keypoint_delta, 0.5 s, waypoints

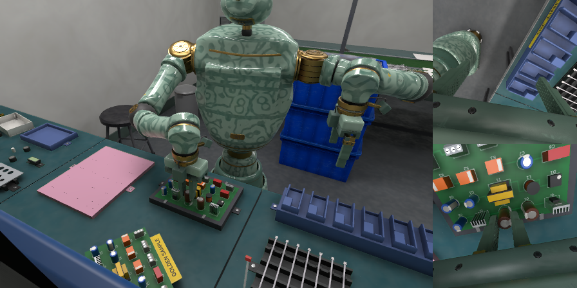R -74 525 556, 0 100 0, 90 0 -43, 21. L 346 404 605, 0 100 1, -21 1 -98, 110. Base. Camera 574, 1 54 84, 100 -2 0

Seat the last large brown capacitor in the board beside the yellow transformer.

R500514500505500497495500502 L500500500 B500500500
